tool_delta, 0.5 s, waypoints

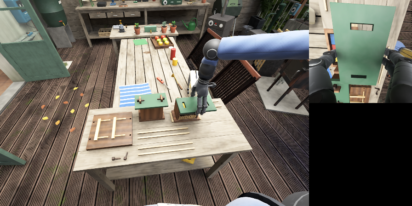R 263 641 584, 0 100 0, 11 0 -99, 124, tips 0 -75 177, 15 72 178, -15 72 178. Base. Camera 862, 0 73 68, 100 0 0

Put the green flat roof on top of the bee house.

R486427506502499500485t500523502i500482501m500482502 B500500500
